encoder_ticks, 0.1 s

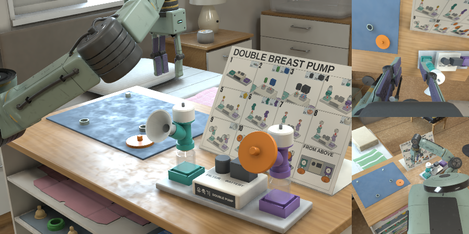R joints 38 118 -68 98 121 -106 28, 643 144 261, 1 -1 -100, 67 -74 1, 45. Torso joints 616. Base. Camera 479 -1176 634, 12 93 -35, 99 -15 -5
2476,3386,1273,3159,3421,846,2363,45,616,0,0,2048

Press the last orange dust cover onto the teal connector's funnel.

2439,3367,1241,3220,3412,900,2435,45,617,0,0,2048
